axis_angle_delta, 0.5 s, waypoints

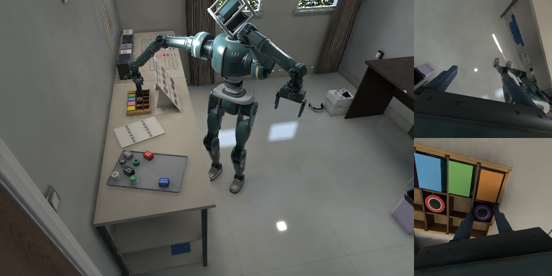R 209 -726 849, 0 0 -100, -36 -93 0, 45. L 313 475 1216, 0 0 -100, 0 -100 0, 110. Base. Camera 1391 715 1984, -61 -41 -68, -56 83 0

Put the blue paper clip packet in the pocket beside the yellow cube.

right position: 1.8 2.5 4.7; rotation: -0.01 0.01 1.00 2.0; gripper: 4.8
left position: 0.0 0.0 0.0
